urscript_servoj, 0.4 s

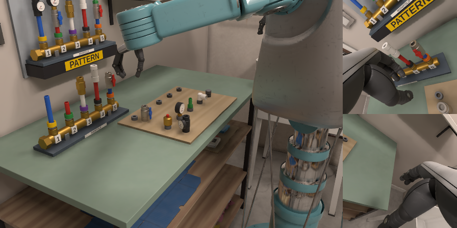R joints 16 39 3 144 38 -110 31, 378 -293 261, 0 0 -100, 100 0 0, 96, tips 15 -12 123, 21 106 124, 4 106 125. L joints 68 57 -74 111 37 -95 96, 494 343 192, -1 3 -100, -70 -71 -1, 33, tips 15 -23 124, 21 -71 125, 4 -71 125. Torso joints 377. Base. Camera -410 901 529, 70 -57 -42, -64 -77 -1
servoj([0.2864, 0.6731, 0.0480, 2.5075, 0.6692, -1.9143, 0.5340]) # right
rq_move(0) # right
set_thumb([0.015, -0.012, 0.123]) # right
set_index([0.021, 0.106, 0.124]) # right
set_middle([0.004, 0.106, 0.125]) # right
servoj([1.1823, 0.9888, -1.2920, 1.9389, 0.6438, -1.6621, 1.6765]) # left
rq_move(167) # left
set_thumb([0.015, -0.023, 0.124]) # left
set_index([0.021, -0.071, 0.125]) # left
set_middle([0.004, -0.071, 0.125]) # left
set_torso([0.377])
set_base([0.000, 0.000, 0.0000])

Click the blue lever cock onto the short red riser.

servoj([0.2851, 0.6728, 0.0486, 2.5083, 0.6693, -1.9140, 0.5340]) # right
servoj([1.0165, 0.7795, -1.3183, 1.7837, 0.5354, -1.7851, 2.0404]) # left
set_index([0.021, -0.070, 0.125]) # left
